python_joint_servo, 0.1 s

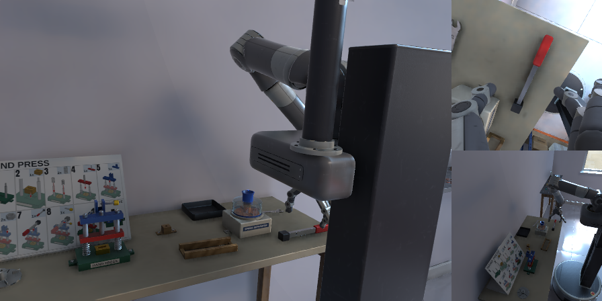R joints -8 72 -47 121 87 57 30, 414 -243 79, 10 3 -99, -93 -36 -10, 117, tips 0 -74 176, 30 125 157, 0 66 178, -30 124 157. Torso joints 978. Base. Camera -539 572 558, 88 -44 -20, -43 -90 5
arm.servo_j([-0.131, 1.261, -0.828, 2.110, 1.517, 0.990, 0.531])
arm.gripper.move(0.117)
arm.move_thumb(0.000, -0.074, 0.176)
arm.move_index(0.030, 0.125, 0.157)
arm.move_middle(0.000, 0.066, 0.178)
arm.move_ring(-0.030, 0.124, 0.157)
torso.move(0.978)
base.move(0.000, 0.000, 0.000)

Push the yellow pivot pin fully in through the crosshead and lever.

arm.servo_j([-0.122, 1.255, -0.825, 2.097, 1.476, 0.987, 0.413])
arm.gripper.move(0.102)
arm.move_thumb(0.000, -0.067, 0.176)
arm.move_index(0.030, 0.124, 0.157)
arm.move_middle(0.000, 0.055, 0.178)
